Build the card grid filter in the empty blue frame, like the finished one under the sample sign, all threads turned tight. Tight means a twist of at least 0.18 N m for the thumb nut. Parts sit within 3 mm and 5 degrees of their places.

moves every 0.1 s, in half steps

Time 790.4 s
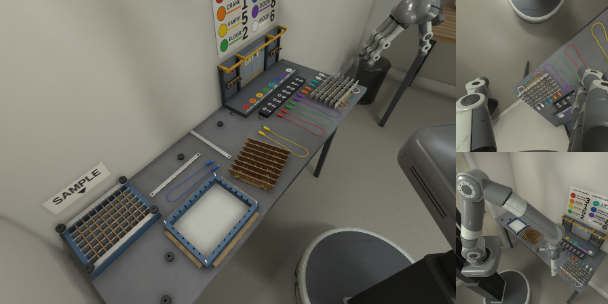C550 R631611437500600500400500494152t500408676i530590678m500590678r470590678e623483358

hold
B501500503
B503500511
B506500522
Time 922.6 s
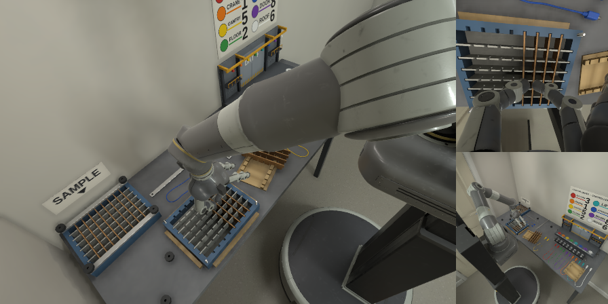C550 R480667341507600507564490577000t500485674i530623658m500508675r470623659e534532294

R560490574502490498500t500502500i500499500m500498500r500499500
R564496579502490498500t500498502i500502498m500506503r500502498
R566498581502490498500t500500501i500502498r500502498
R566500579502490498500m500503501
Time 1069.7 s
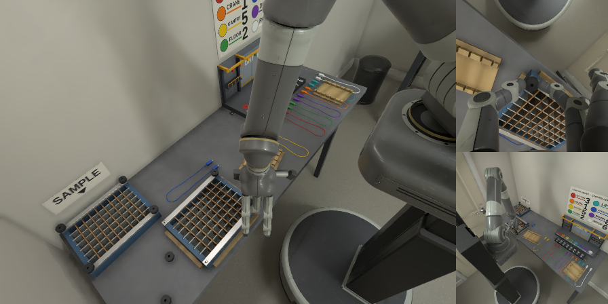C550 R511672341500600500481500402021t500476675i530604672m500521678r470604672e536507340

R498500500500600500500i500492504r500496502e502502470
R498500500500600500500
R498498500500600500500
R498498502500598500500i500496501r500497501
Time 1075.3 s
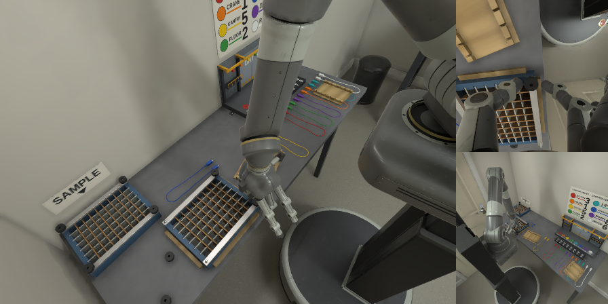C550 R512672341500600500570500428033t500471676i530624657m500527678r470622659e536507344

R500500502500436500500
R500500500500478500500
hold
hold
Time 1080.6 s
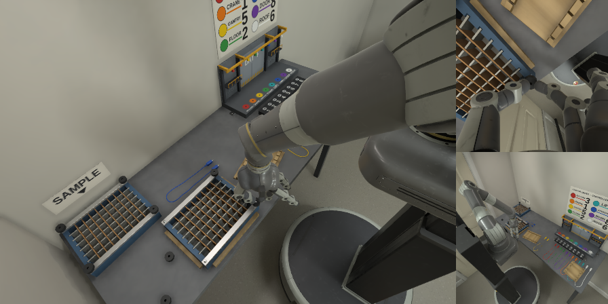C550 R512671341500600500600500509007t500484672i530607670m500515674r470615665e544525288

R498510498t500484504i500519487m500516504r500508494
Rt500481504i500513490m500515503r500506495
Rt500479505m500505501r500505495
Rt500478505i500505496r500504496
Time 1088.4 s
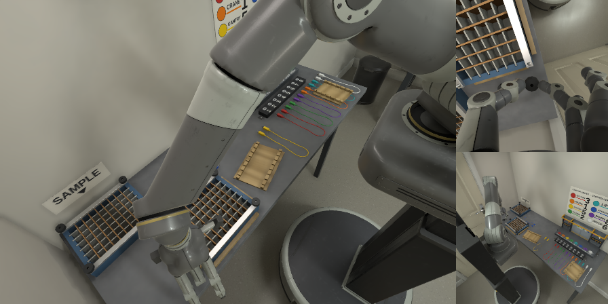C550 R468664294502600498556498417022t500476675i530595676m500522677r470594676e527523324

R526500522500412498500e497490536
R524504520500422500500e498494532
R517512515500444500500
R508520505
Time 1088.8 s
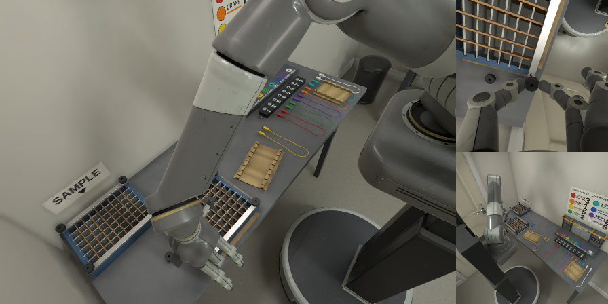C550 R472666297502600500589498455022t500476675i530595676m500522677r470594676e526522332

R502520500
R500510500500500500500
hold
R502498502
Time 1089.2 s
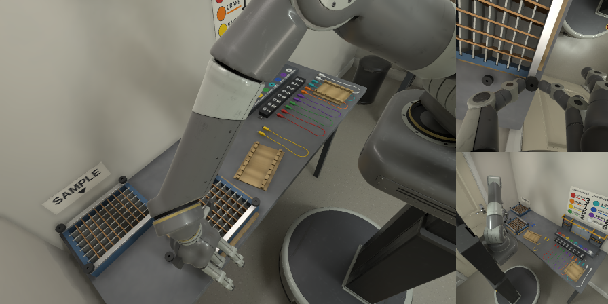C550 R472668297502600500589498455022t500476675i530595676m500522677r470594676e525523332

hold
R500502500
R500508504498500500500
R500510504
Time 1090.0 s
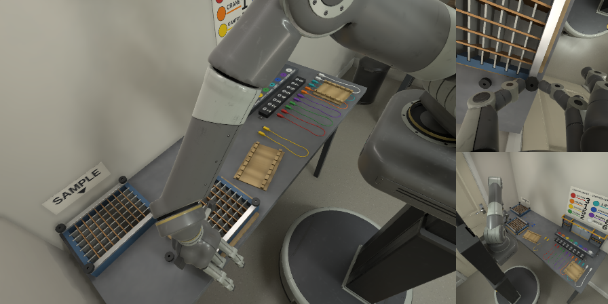C550 R472671298502600499589497455022t500476675i530595676m500522677r470594676e524525332

hold
hold
R502500500500512504500t500513496m500481493
R502500498502526506500t500514495m500478492
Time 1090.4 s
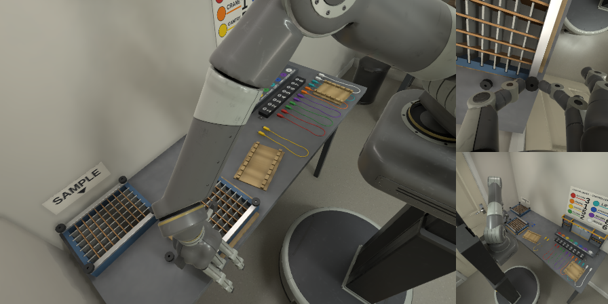C550 R472671298500600499586499449022t500476675i530595676m500522677r470594676e524525331

R502500498504546502500
R502500498502566500500t500515495
R500500498500586500500i500500501
R500500498500598500500e513496457
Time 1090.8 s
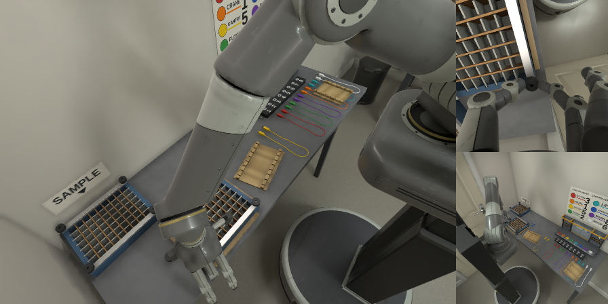C550 R473671298500600500545500411022t500476675i530595676m500521677r470594676e526524325

R500500498500604500500
R498500498500606500500
R498500500500606500500
R498500500500606500500
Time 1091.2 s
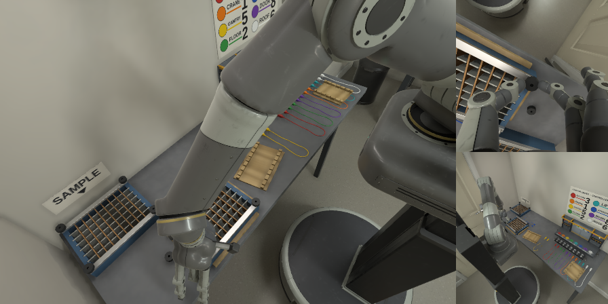C550 R472671297500600500464500407022t500476675i530595677m500521677r470594676e529523316

R498500500500606500500
R498500500500606500500
R500500502502606500500e518506448
R500500502502604500500
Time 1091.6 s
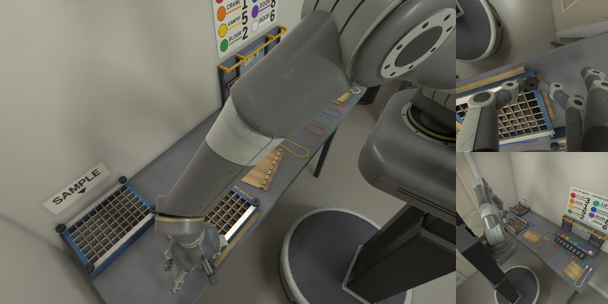C550 R472671297500600500407500464022t500476675i530595677m500521677r470594676e532524306

R500500502500604500500
R500500502500604502500
R500500502500604500500
R500500502500604500500e520520452
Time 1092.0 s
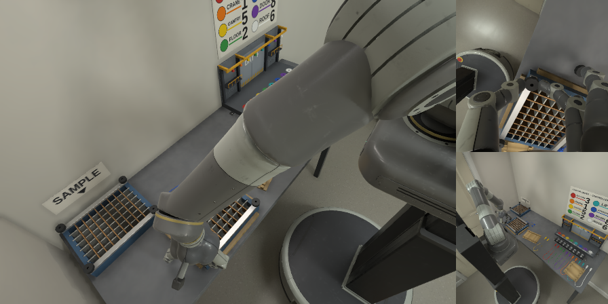C550 R472671297500600500410500544022t500476675i530595677m500521677r470594676e536527297

R500500504500606500500
R502500504500606500500
R502500502500604500500
R502500502502604500500
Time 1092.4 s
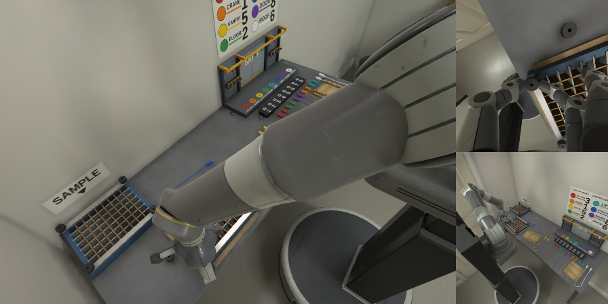C550 R472671298500600500472500596022t500476676i530595677m500521677r470594676e540532287

R502500500502606500500
R502500500500606502500e523532456
R502500500500604502500
R502500500500604500500
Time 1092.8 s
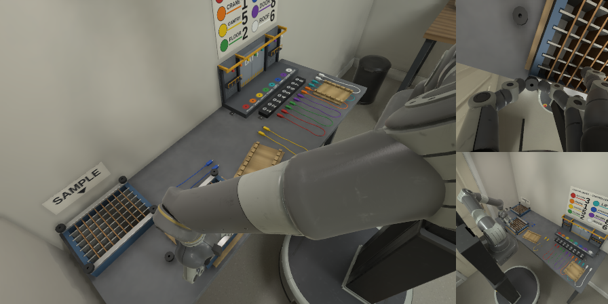C550 R473671298500600500552500586021t500476676i530595677m500521678r470594676e545538278

R502500498500606500500
R502500498500598500500e521536466
R502500498500558500500
R500500500500518500500
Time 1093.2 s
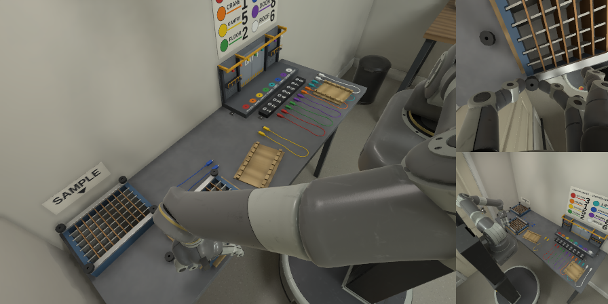C550 R473671298500600500590500543021t500476676i530595677m500521678r470594676e549545271

R500500500
hold
R500500500500500500500t500511496m500483494
R502498502500498500500t500504499m500494499
R502498502500490500500t500499500m500501500
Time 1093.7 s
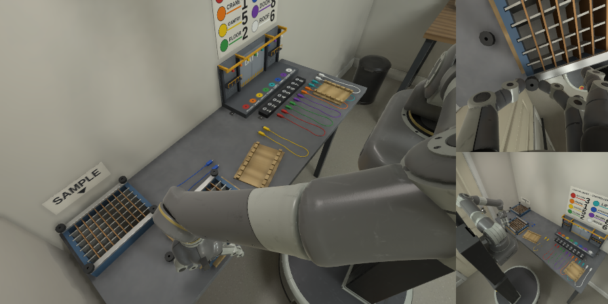C550 R473671298500600500590500544022t500476676i530595677m500522678r470594676e549545271

R502498502500470500500t500498500m500502500
R502500502500450500500t500497500m500503500
R500500502500426500500m500503500
R500500502500406500500e484472527
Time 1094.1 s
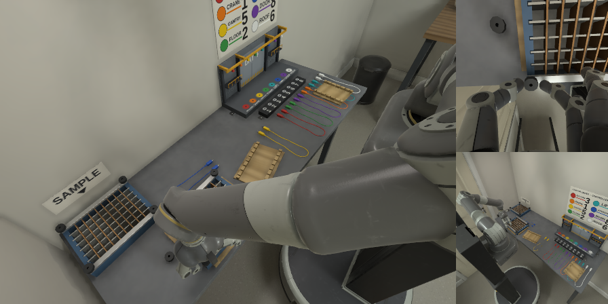C550 R473671298500600500566500575029t500472676i530595677m500525678r470594676e547541275

R500498502500398500500i500502499r500502499
R500498500500394500500t500499500i500513493m500501500r500514493
R498498500500394500500
R498500500500396500500i500513492r500513493
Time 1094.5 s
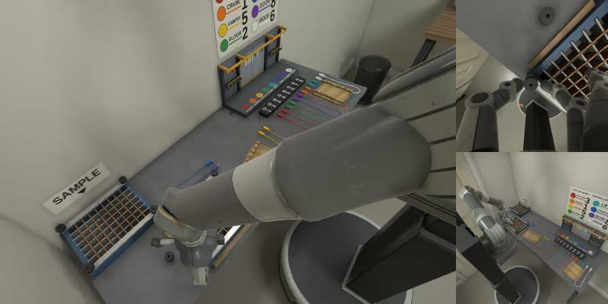C550 R473671298500600500491500600031t500472676i530604672m500526678r470605671e543534283

R500500500500396500500i500513492r500512492
R500498500500396500500i500512492r500511492e481478540
R500498500500396498500i500510492m500501500r500511492
R500500500500396498500i500506494r500508493
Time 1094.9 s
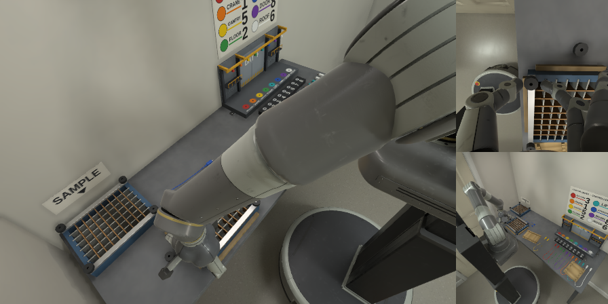C550 R473671298500600500421500561032t500471676i530618662m500526678r470618662e538528292

R498500500500396500500i500505496r500506495
R500498500500396500500i500505496
R502498500500398500500r500503498
R500500500500398500500i500505496e485490537
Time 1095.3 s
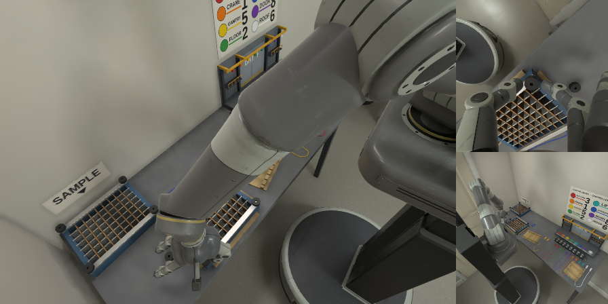C550 R473671298500600500401500484032t500471676i530621660m500527678r470624657e534525303

R500500500500396500500
R502500500500396498500
R502500500500396498500i500503497
R500500500500398500500
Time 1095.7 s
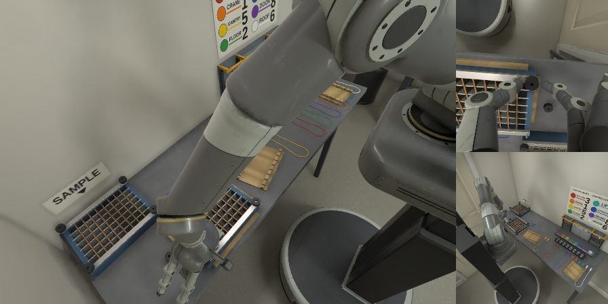C550 R473671297500600500445500416032t500471676i530623659m500527678r470625657e530523312

R502500500500396500500
R502500500500396500500e489500535
R500500502500396500500
R502500502500398500500
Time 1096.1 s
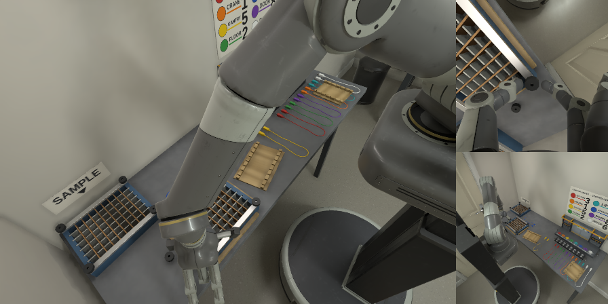C550 R473671297500600500524500403032t500471676i530622659m500527678r470625657e527523321

R502500502500398500500
R502500500500396500500
R502500500500396498500e489508535
R500500502500404498500
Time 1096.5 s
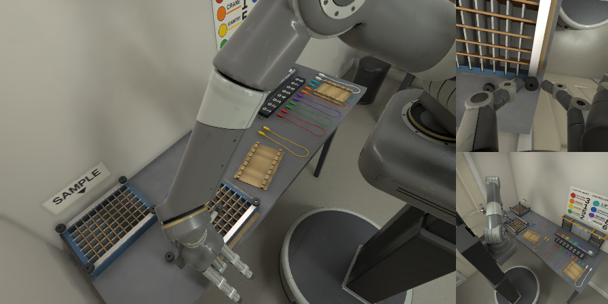C550 R473671298500600500587500451032t500471676i530622659m500527678r470625657e525524329

R500500502500442500500
R500500500498482500500
hold
R500500500500502500500
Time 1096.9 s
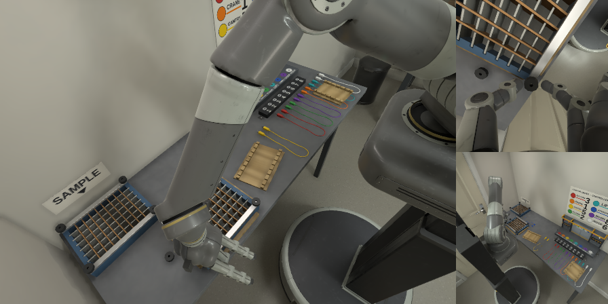C550 R473671298500600500597500476032t500471676i530622659m500527678r470625657e524525333

Rt500505500i500502498m500495500
R500498500t500506500
Rm500495500
Rt500502499m500498499
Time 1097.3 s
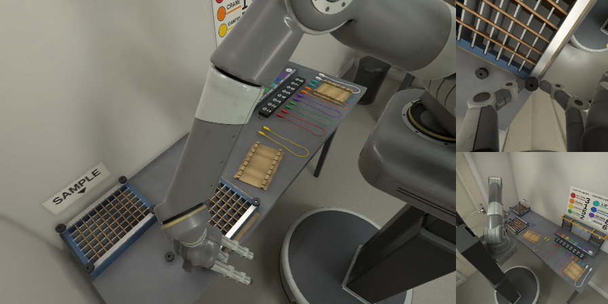C550 R473671298500600500597500476025t500475676i530621660m500523678r470625657e524525332

Rt500506497i500501499m500491496r500497502
Rt500511495i500497502m500483493r500494505
R502500500500508500500t500515494i500493505m500479491r500492506
R500498500500544500500i500493506m500480492r500492506
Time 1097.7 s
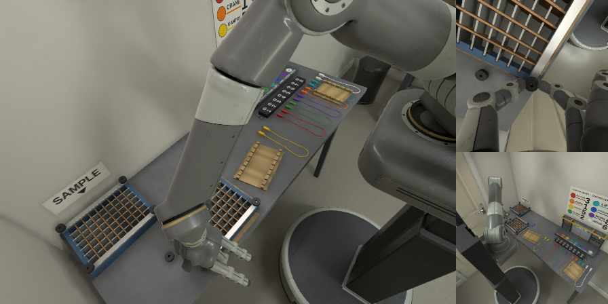C550 R473671298500600500595500468021t500476675i530613667m500521677r470618662e524525332

R500498500500582500500t500514495i500495503m500479492r500492506
R500498500500600500500i500498501r500492505
R500498500500602500500i500497502r500492505e513492457
R500498500500602500500i500493504r500492505
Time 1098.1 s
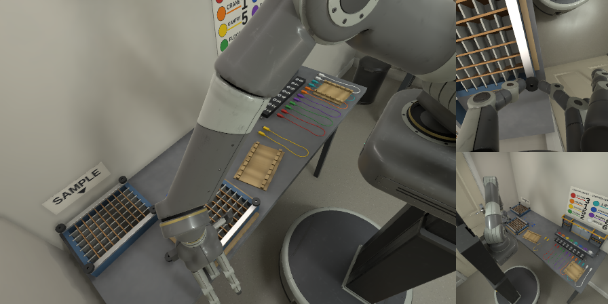C550 R473671297500600500546500411021t500477675i530609669m500521677r470608669e526523325

R498498500500602500500r500492505
R498498500502600500500r500492505
R498498500502600500500i500495502r500491504
R500498500500600500500i500495502r500493504
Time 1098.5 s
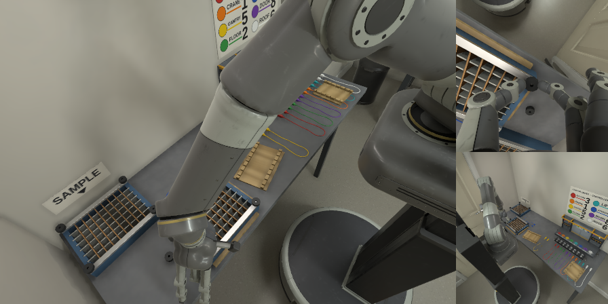C550 R473671297500600500469500405021t500477675i530601674m500521677r470598674e529523316

R500498500500602500500
R500498502500602500500i500495502r500497501e517504455
R500498502500600502500
R500498502500600500500
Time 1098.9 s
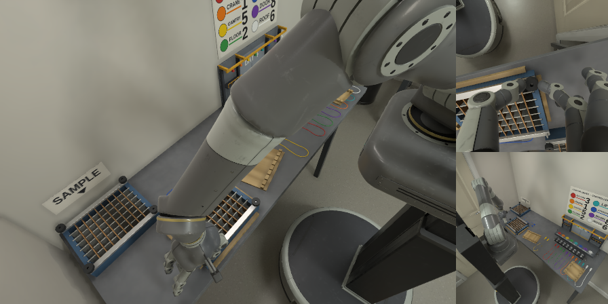C550 R472671297500600500410500456021t500477675i530595676m500521677r470594676e532524307

R500498502500600500500
R500498502500600500500
R500498502500602500500
R500498502500602500500e520516452
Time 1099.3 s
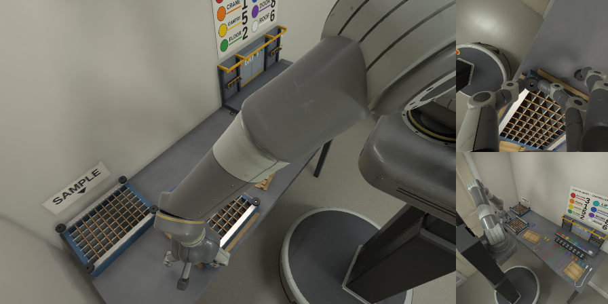C550 R472672298500600500406500534021t500477675i530595676m500521677r470594676e535526298

R502498502500600500500
R502498502502600500500
R502498502502602500500
R502498502500602500500
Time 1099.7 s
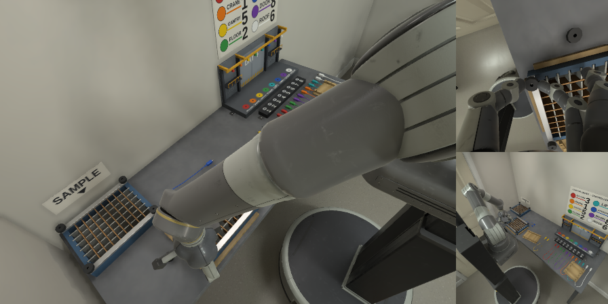C550 R473672298500600500459500591021t500477675i530595676m500521677r470594676e540531288

R502498502500602500500
R502498502500600500500e525528456
R502500500500600502500
R502498500502600500500
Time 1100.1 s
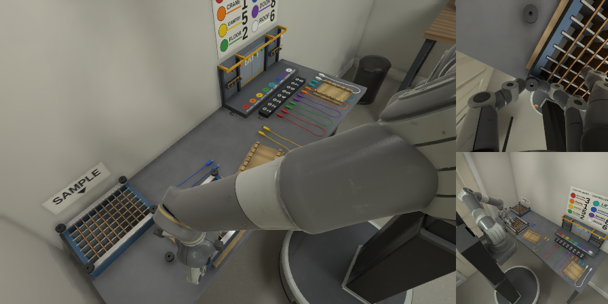C550 R473672298500600500536500593021t500477675i530595676m500521677r470594676e544537279

R502498500500602500500
R502500500500602500500
R502498498500594500500
R502498498500556500500
